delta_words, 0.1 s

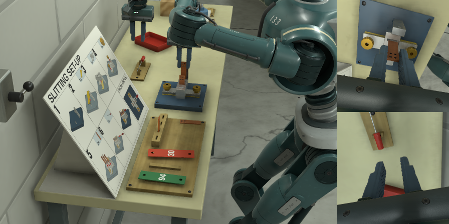R -103 784 1829, -1 100 0, -99 -1 16, 25. L 61 774 1590, -1 100 0, 99 1 -15, 18. Base. Camera 891, 1 52 86, 100 -1 0

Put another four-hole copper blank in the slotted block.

R right 0 tipaway 0 L left 1 down 5 near 1 tipaway 0 close 5 B500500500
